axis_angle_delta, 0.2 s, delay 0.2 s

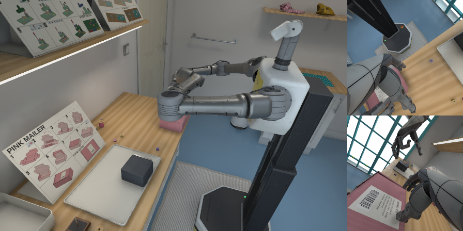R 601 -178 112, 3 34 -94, 9 94 34, 68, tips 11 4 134, 25 88 135, 7 89 135, -11 89 131. L 552 4 205, 69 1 -72, 72 0 69, 104, tips 9 10 133, 26 -112 135, 7 -113 135, -11 -43 71. Base. Camera 293 1006 851, 19 -81 -55, -96 -27 7

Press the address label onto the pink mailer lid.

right position: -1.9 -6.7 5.2; rotation: 0.77 -0.11 0.63 0.4; gripper: 9.1; thumb: -0.1 -0.8 0.0; index: 0.0 1.8 0.0; middle: 0.0 1.7 0.0; ring: 0.0 1.7 0.0
left position: -0.1 -0.1 0.1; thumb: 0.0 0.0 0.0; index: 0.0 0.0 0.0; middle: 0.0 0.0 0.0; ring: 0.0 0.0 -0.1
base: 0.0 0.0 0.0
